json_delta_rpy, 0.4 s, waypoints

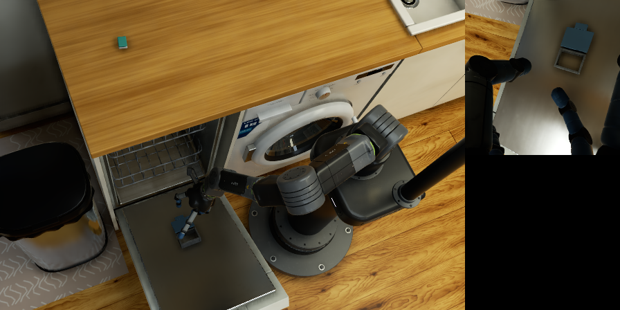R 530 -109 542, 40 -6 -91, -72 59 -36, 40, tips 0 -29 146, 111 0 132, 0 27 146, -112 0 132. Camera 798 360 2298, -26 -31 -91, -91 39 13

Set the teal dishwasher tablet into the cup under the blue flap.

{"arm": {"position": {"x": 10.1, "y": 21.2, "z": 116.1}, "rotation": {"roll": -3.0, "pitch": 2.6, "yaw": 8.7}, "grip": 0.28, "thumb": {"thumb_x": 0.0, "thumb_y": -0.9, "thumb_z": 0.2}, "index": {"index_x": 2.9, "index_y": 0.0, "index_z": -2.5}, "middle": {"middle_x": 0.0, "middle_y": 2.1, "middle_z": 0.5}, "ring": {"ring_x": -2.9, "ring_y": 0.0, "ring_z": -2.5}}}
